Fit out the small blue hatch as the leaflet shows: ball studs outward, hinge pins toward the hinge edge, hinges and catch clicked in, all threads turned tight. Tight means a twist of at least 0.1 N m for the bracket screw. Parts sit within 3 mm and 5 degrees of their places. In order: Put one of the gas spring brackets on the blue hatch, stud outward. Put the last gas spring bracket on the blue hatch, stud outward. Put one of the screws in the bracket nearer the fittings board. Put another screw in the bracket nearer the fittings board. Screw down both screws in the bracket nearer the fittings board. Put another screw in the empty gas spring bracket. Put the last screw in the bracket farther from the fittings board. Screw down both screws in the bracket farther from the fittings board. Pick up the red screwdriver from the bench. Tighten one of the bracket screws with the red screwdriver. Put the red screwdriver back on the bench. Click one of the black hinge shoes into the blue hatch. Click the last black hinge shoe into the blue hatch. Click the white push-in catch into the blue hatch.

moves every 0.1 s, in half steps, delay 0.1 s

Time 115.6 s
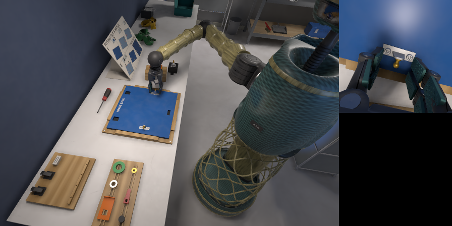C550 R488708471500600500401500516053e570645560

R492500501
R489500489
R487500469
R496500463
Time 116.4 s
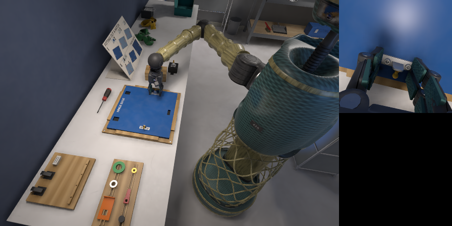C550 R489708468500600500401500515055e567645559

R492500525
R480500494
R481502464
R494500457
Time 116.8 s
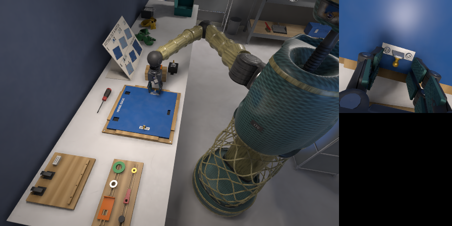C550 R487708471501600500401501516055e569646559

R510500475
R522500504
R523500534
R508500539
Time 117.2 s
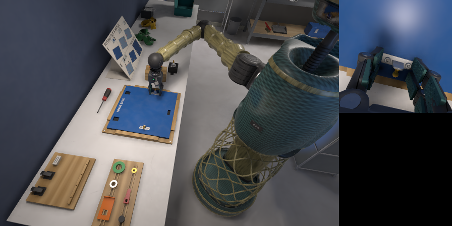C550 R489708468500600500401500516055e567645559

R490500521
R481500492
R481502464
R494500459
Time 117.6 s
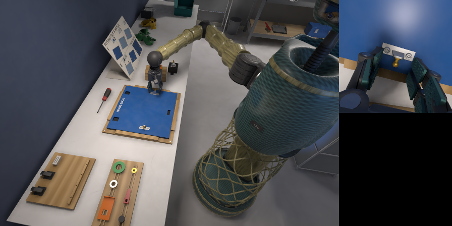C550 R487708471501600500401501516054e569645559

R510500475
R522500504
R523502534
R508500541
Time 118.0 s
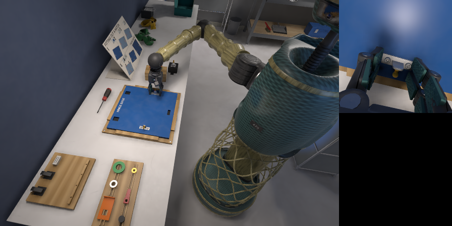C550 R489708468500600500401500516055e567645559

R492500523
R480500494
R481500466
R496500461
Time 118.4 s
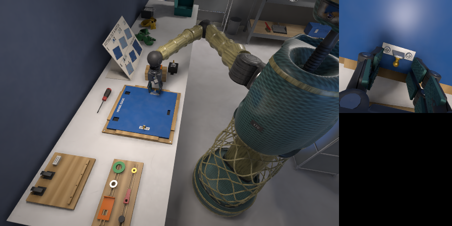C550 R487708470501600500401501515054e567645559

R512500477
R522500506e527510507
R521500532
R507502535
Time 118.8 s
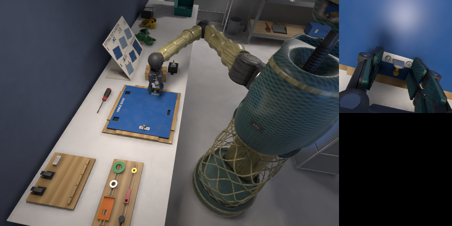C550 R489708469500600500401500516055e568645559

R490502519
R479500492
R481500466
R496500463
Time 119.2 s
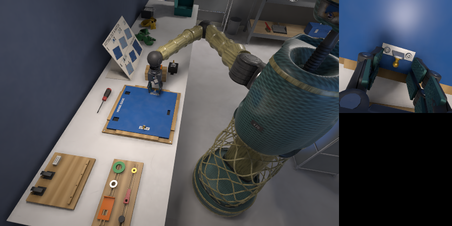C550 R487708471501600500401501516055e569646559

R512500477
R522502504
R519502530
R507500533
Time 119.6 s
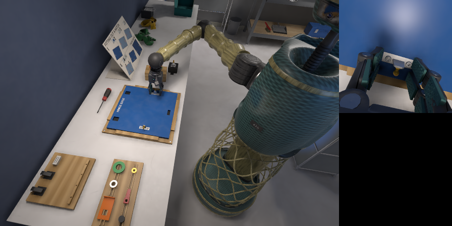C550 R489708470500600500401500516054e570645560

R488500515
R479500490
R483500468
R493502469
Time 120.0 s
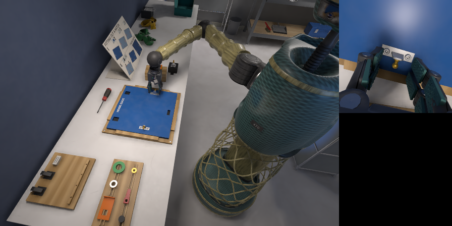C550 R487708470501600500401501516055e569645559

R501502486
R508500499
hold
hold
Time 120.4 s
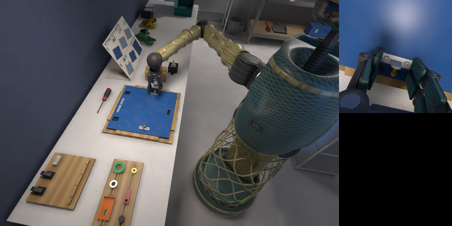C550 R488708468500600500401501516053e566645559

hold
R506500497
R514500499
R514500517
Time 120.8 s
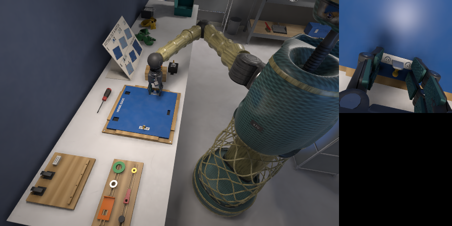C550 R489708467500600500401500516054e566645559

R511500531
R498500524
R482500504
R478500480
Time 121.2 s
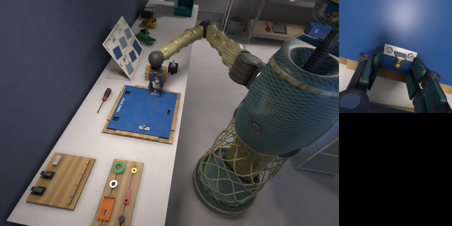C550 R488708472500600500401500516053e569645560

R487500465
R505500474e486506497
R519500494
R522500518
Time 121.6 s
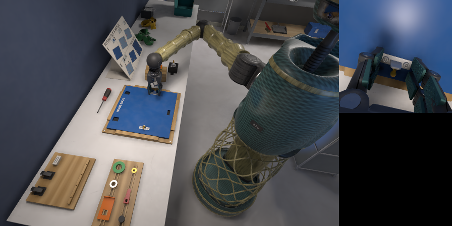C550 R488708467501600500401501516053e565645559

R515500534
R497500526
R483500504
R480500480
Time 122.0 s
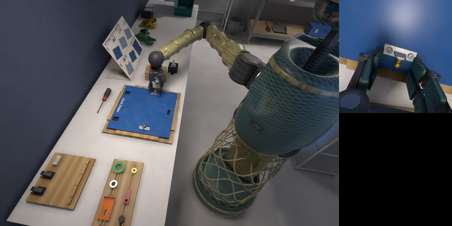C550 R488708472500600500401500516053e571646560

R487500465
R503500472
R519500494
R522500518
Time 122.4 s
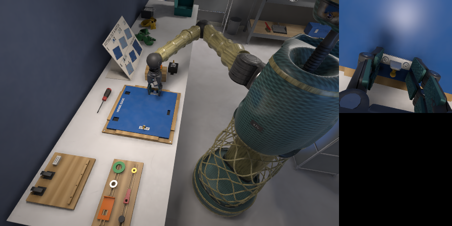C550 R488708467501600500401501516054e565645558

R515500536
R497500526
R483500504
R480500482
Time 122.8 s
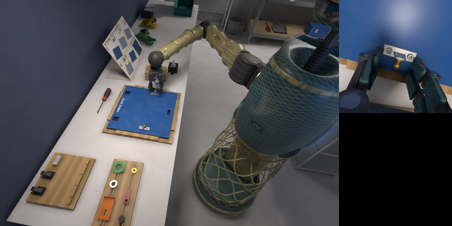C550 R488708471500600500401500516054e569646559

R489500467
R505500472
R519500492
R522500518
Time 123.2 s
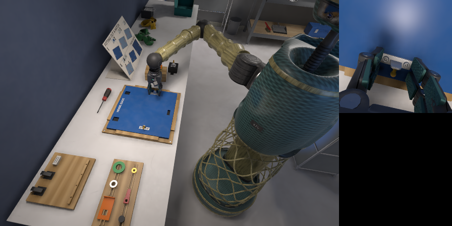C550 R488708467500600500401500516054e566645559

R515500536
R497500526
R483500504
R480500480
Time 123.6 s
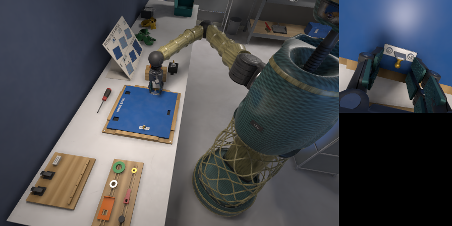C550 R488708472500600499401500516053e571646560

R487500465
R496500476
R505500490
R508500499
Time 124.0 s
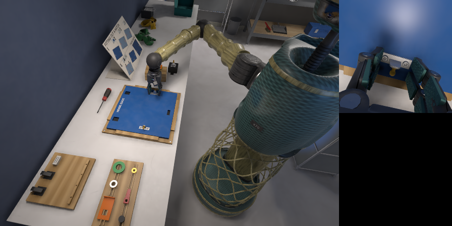C550 R487708468501600500401501516053e565644559

hold
hold
hold
R508500499
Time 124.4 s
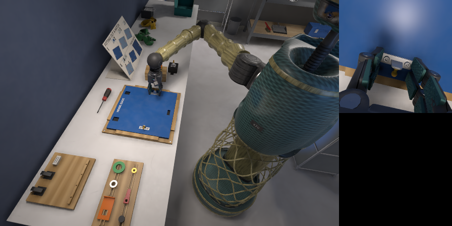C550 R488708467500600500401500516053e566645559

R514500499
R514500517
R511500533e534512505
R498500524
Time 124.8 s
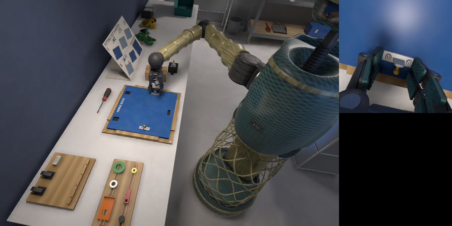C550 R489708470500600500401500516054e568645559

R483500504
R480500482
R487500465
R503500472
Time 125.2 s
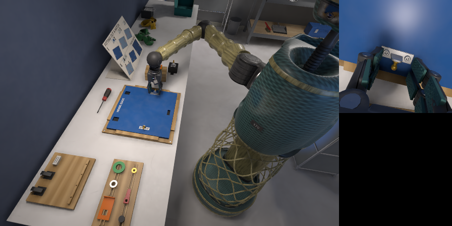C550 R487708470501600500401501516054e568646559

R519500492
R522500518
R515500534
R497500526
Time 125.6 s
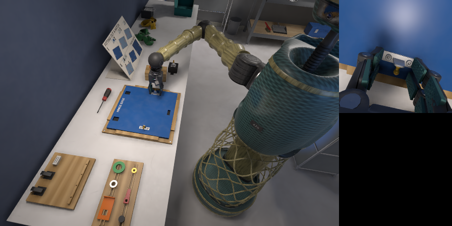C550 R489708469500600500401500516054e568646559

R483500504
R480500482
R487500467
R497500474
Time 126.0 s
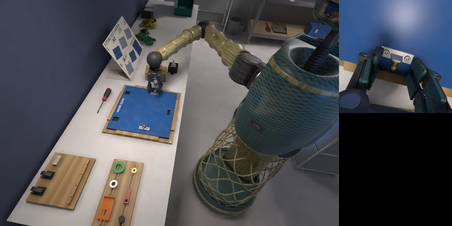C550 R487708469501600500401501516054e566645559

R505500490
R508500499
hold
hold
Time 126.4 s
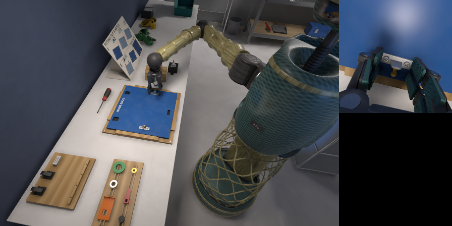C550 R488708467500600500401500516053e566645559

hold
R500484500
R496466500500500500512
R482448498498500500500
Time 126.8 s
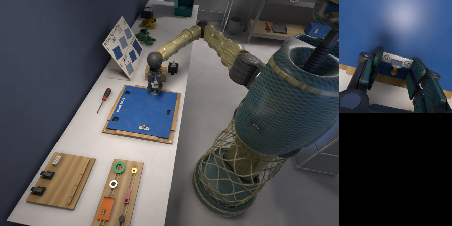C550 R488705468500600500401500516053e566645559

R462440496496500502500
R434456498492500501500
R408478497490500501500
R392492497488500503500
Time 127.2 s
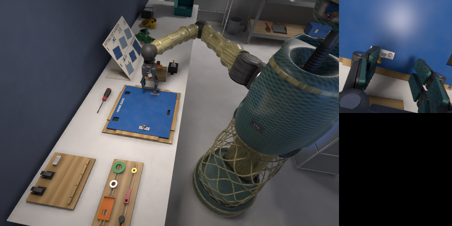C550 R477695467500600495401501516065e561645557

R384496497488500503500
R382496497488500503500
R382496495487500505500
R382496495487500505500
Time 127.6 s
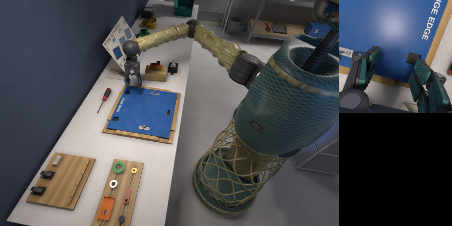C550 R451695467499599486401501516065e547643552

R384496495487500505500
R384496495487500505500
R388496493487502505500
R402494492489502505500
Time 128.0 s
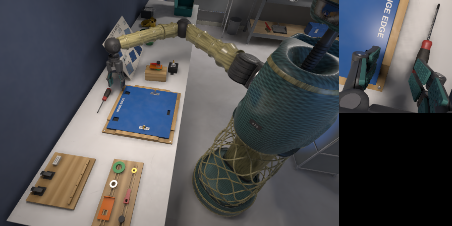C550 R425694467498597476401502516065e531639544

R420496492491500505500
R449502491493500505500
R477510492
R497508492
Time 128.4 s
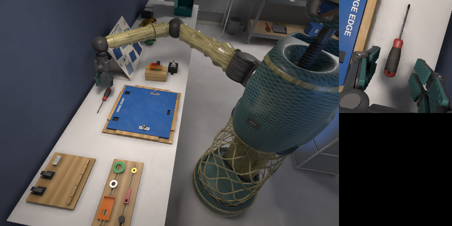C550 R409696467496595469401501516065e521635537

hold
hold
hold
hold
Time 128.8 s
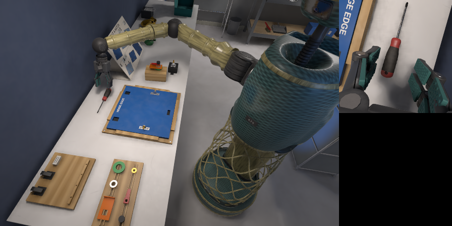C550 R408697467495595469401500516065e520635537

hold
R507498491
R507498491
R507498491
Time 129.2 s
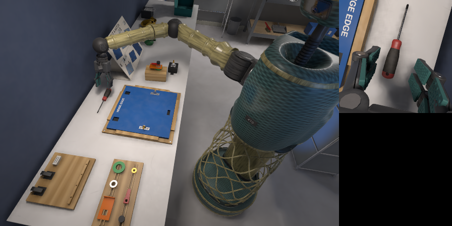C550 R409696466495595470401500516065e521635537

R507500493
hold
R502502496
hold
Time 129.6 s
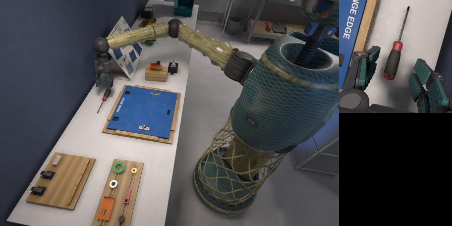C550 R410695465495595470401500516065e521635537

hold
R502510496
R503520494500500498478
R501534490500502498500
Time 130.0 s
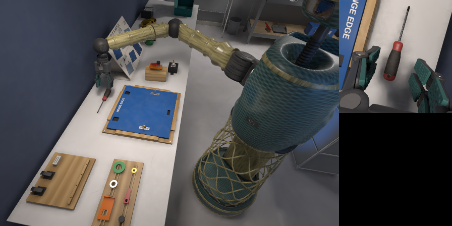C550 R410697465495595470401500516065e521635537

R499548486
R499550486
R501542488
R501534488
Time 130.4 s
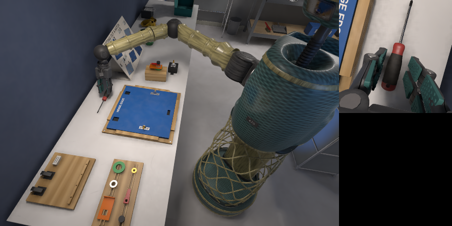C550 R409706462495595470401501517043e519635536

R501530488
R501524490
R503516492
R503508494
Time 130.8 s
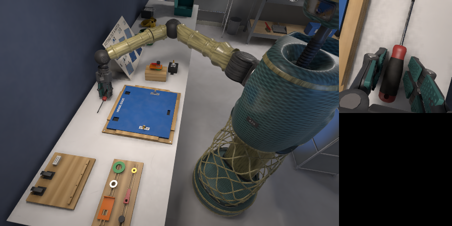C550 R409712461495595470401500517043e517635534

hold
hold
R504500498500500500460
R504500498500500500460
R502500498500500500460
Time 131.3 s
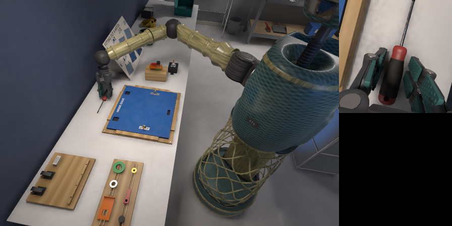C550 R409712460495595470401500517041e517635534

hold
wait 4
R502502498
R500504502
hold
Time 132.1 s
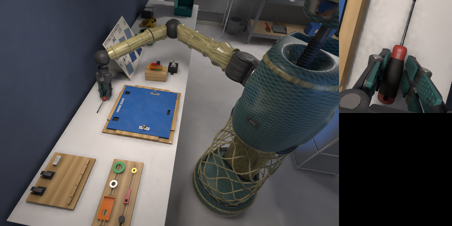C550 R409712461495595469401500517032e517635534

hold
hold
R502494500
R502482500
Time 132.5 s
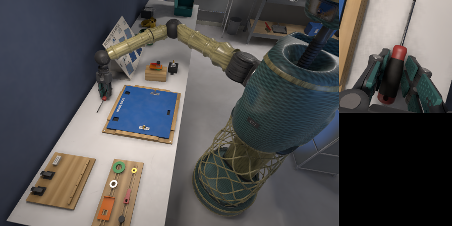C550 R409712461495595470401500517032e517635534

R502458498
R504440496
R511430493502502498500
R525432486508506497500
